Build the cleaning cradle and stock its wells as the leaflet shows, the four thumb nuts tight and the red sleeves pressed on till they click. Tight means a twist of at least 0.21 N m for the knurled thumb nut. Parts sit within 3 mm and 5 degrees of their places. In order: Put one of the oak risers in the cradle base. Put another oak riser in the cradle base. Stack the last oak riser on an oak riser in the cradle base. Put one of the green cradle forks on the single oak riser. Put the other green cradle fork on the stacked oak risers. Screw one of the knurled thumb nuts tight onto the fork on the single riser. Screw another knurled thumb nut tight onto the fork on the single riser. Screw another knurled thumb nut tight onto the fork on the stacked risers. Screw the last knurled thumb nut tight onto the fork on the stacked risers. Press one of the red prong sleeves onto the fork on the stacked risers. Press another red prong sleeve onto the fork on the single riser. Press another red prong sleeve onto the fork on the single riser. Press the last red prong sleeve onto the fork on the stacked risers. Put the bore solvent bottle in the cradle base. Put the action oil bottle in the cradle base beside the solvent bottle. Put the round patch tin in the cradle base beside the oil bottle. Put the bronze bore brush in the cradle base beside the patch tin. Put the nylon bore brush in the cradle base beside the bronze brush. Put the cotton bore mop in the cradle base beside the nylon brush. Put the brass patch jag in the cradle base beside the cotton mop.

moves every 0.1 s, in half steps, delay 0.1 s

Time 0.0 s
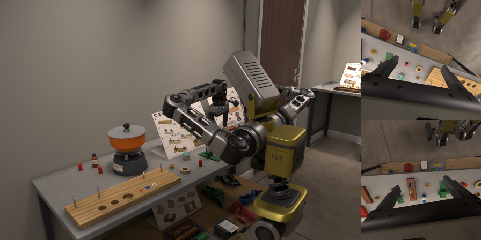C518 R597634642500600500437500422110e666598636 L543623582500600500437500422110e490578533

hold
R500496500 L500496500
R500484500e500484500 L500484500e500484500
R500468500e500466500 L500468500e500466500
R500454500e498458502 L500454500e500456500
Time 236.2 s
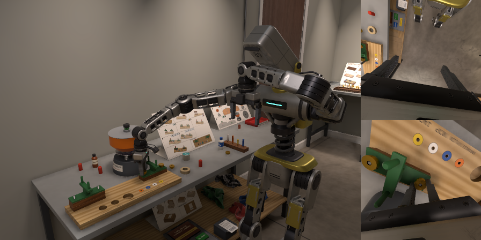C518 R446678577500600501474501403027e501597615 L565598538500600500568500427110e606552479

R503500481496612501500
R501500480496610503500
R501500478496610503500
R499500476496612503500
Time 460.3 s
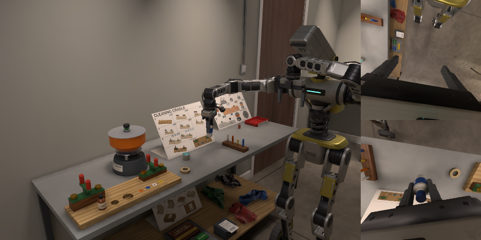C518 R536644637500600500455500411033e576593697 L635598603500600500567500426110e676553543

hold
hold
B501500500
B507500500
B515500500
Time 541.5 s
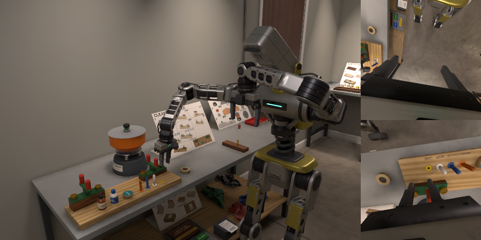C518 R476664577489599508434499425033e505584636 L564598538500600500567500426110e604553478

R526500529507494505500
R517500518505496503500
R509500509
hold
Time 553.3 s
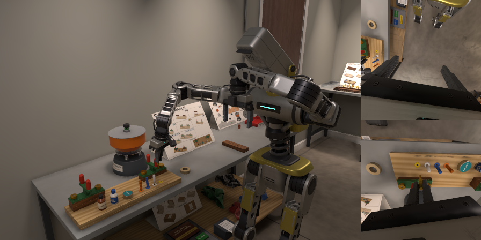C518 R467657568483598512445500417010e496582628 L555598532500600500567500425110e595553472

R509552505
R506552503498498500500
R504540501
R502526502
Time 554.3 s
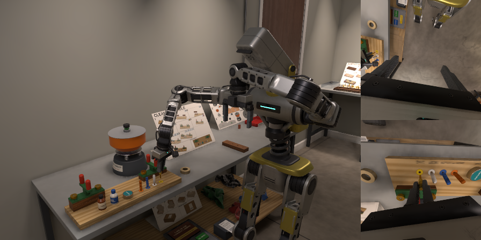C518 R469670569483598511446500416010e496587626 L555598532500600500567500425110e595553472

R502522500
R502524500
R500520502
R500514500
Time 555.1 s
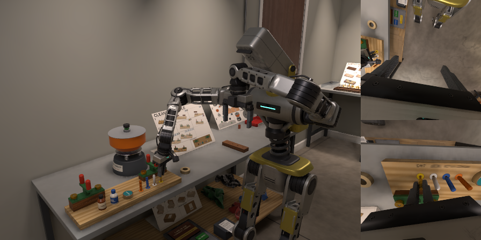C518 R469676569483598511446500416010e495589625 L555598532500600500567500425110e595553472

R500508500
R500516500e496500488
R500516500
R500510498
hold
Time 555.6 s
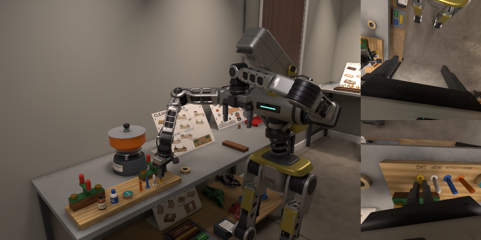C518 R469679569482598511446500416010e495589623 L555598532500600500567500425110e595553472

hold
hold
R500500500502500500513
hold
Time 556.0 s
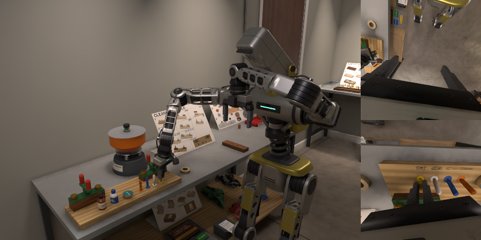C518 R469680569483598511446500416010e495589623 L555598532500600500567500425110e595553472

R500500500500500500500
hold
R500488500
R500470500
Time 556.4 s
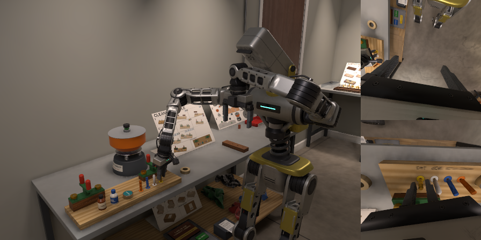C518 R469679569483598512446500416023e495589623 L555598532500600500567500425110e595553472

R502446500
R506422497
R509412493
R515416490
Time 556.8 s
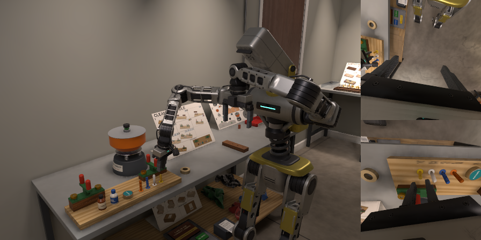C518 R471663568482598511446500416023e496585628 L555598532500600500567500425110e595553472

R517426490e503474504
R515440492e502476500
R511456492
R507472495
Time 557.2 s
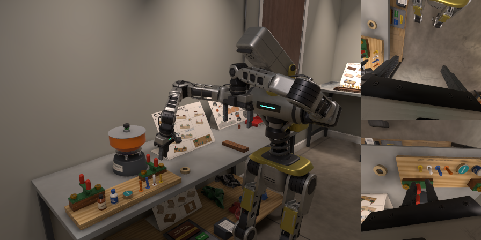C518 R474650566482598511446500416023e497580629 L555598532500600500567500425110e595553472

R503484495
R502494498
hold
hold
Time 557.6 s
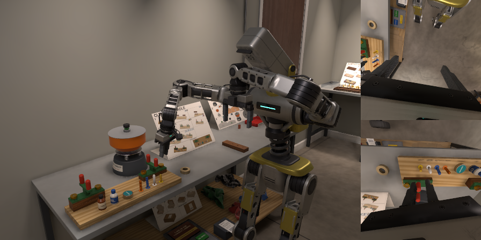C518 R474647566483598511446500416023e497579629 L555598532500600500567500425110e595553472

hold
R496504499500494498510
R492508497501486496500
R487510494501478494500
R482512490501470494500
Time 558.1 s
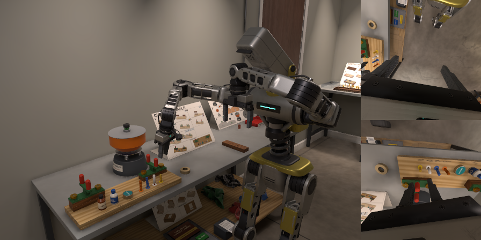C518 R473648565483598511450501413033e497580628 L555598532500600500567500425110e595553472

R478514489501466492500
R478514489503464492500
R480514489501464492500
R481514491501464492500
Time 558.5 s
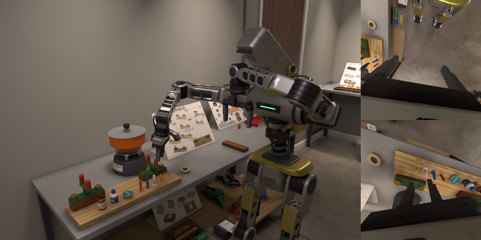C518 R469651563487599509473505404033e496581626 L555598532500600500567500425110e595553472

R479514491501464492500
R478514489499464492500e496500484
R478514489499464494500
R478514489499464494500
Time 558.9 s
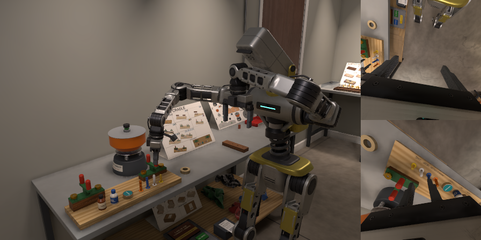C518 R465654561491599506500506400033e495582622 L555598532500600500567500425110e595553472

R481516491499464492500
R481514491497464492500
R478514489497464494500
R479514491497464494500
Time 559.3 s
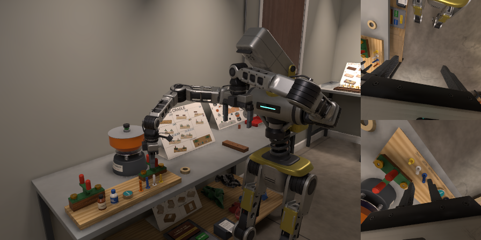C518 R460658558495600503528504404033e494583619 L555598532500600500567500425110e595553472

R481514491497466496500
R484514490497470496500
R487520494499476496500
R489526495500482498500
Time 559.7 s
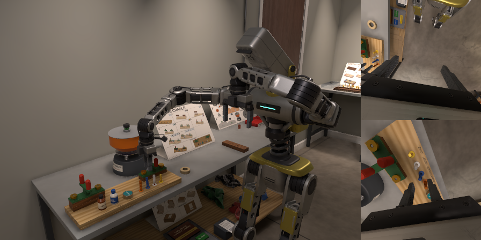C518 R456661556499600501553501415033e493587614 L555598532500600500567500425110e595553472

R494526497498490500500
R498522498498496500500e499500494
Re499496494
R500502500
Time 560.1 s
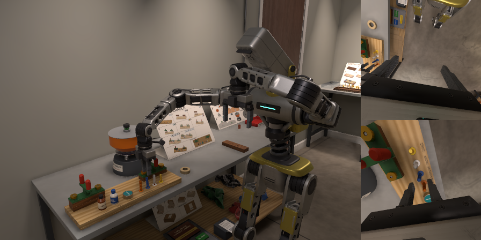C518 R455666556500600500559500419033e493588612 L555598532500600500567500425110e595553472

hold
hold
R498520502
R498538502
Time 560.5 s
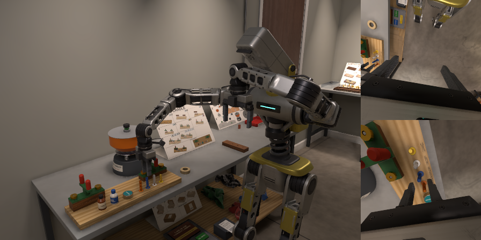C518 R454667555500600500559500419033e493588612 L555598532500600500567500425110e595553472

R500544502
R500538500
R500528500
R500520500
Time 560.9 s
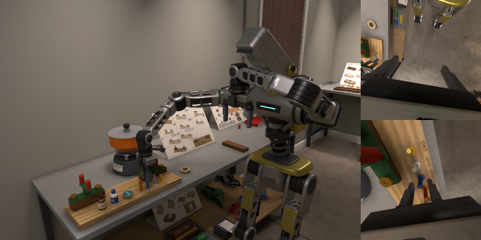C518 R454676556500600500559500419033e493593610 L555598532500600500567500425110e595553472

R500510500
hold
hold
R500500500500500498467
hold
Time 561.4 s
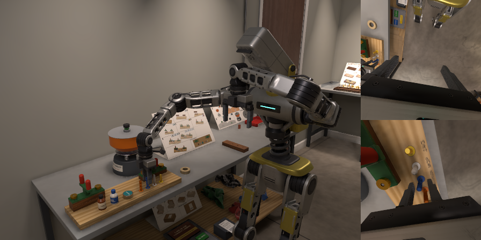C518 R454678556500600500559500419033e493593609 L555598532500600500567500425110e595553472

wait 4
R500500500500500500513
hold
hold
hold
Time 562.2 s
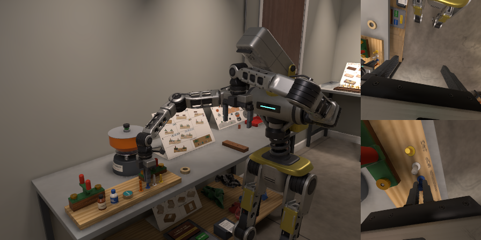C518 R454678556501600500559499419011e493593609 L555598532500600500567500425110e595553472

hold
hold
hold
hold
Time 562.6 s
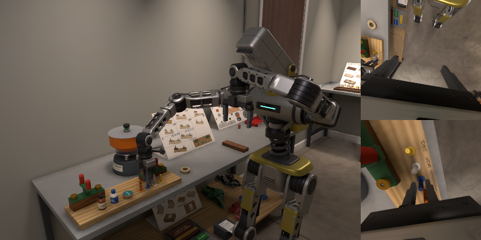C518 R454678556501600500559499419024e493593609 L555598532500600500567500425110e595553472

R500488500
R500470500
R498446500
R498422500
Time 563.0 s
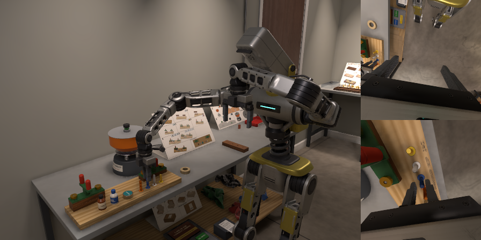C518 R454673556501600500559499419024e493592610 L555598532500600500567500425110e595553472

R500412500e500458516 Le500502500
R500414500
R500424500502500500500
R500438500
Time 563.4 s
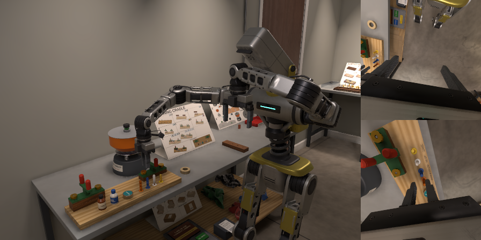C518 R454655556500600500559500419024e493584614 L555598532500600500567500425110e595553472

R500454500
R500470498
R500482498
hold
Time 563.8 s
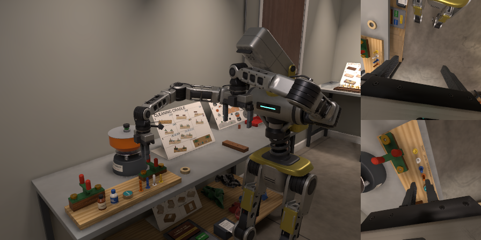C518 R454646556500600500559500419024e493581615 L555598532500600500567500425110e595553472

hold
hold
hold
hold
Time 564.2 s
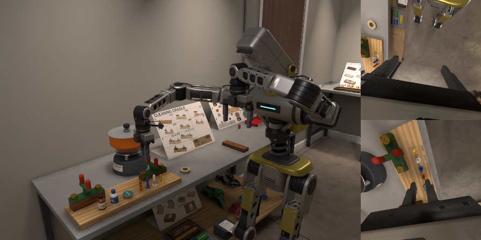C518 R454645556500600500559500419024e493580615 L555598532500600500567500425110e595553472

hold
hold
hold
hold
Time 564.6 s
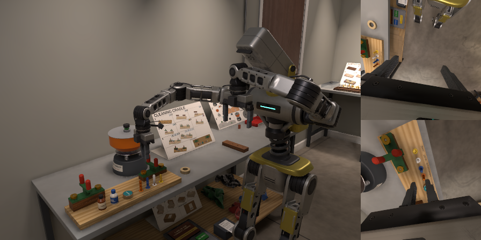C518 R454645556500600500559500419024e493580615 L555598532500600500567500425110e595553472

done
